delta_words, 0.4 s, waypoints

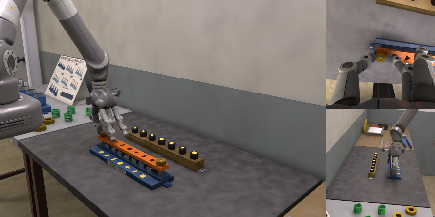R -244 442 1180, 3 100 -2, 74 -4 -67, 23, tips 0 -24 175, 30 103 173, 0 22 178, -30 95 176. Camera 1382, 0 29 96, 100 0 0

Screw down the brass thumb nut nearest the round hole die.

R near 1 cw 6 close 16t500524490i500505497m500464482r500500500
